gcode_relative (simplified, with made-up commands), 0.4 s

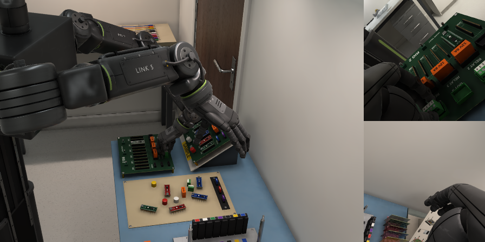R 559 -101 503, 0 0 -100, 100 0 0, 81, tips 13 -10 103, 18 89 104, 3 90 105, -11 90 102, -24 88 86. L 297 439 48, 0 0 -100, 91 42 0, 9, tips 13 -29 105, 20 -50 106, 6 -50 105, -8 -35 49, -18 -34 45. Base. Camera 640 -829 1020, -19 82 -54, 97 24 3

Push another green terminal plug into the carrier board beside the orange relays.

T2 G91 G1 X-0.3 Y0.1 Z-4.1 A0.0 B0.0 C0.0 S0.0
T2 M100 (thumb) 2.3 -16.7 -8.4
T2 M100 (index) -1.0 8.5 -4.1
T2 M100 (middle) -0.7 9.1 -5.2
T2 M100 (ring) 0.0 -0.4 -1.2
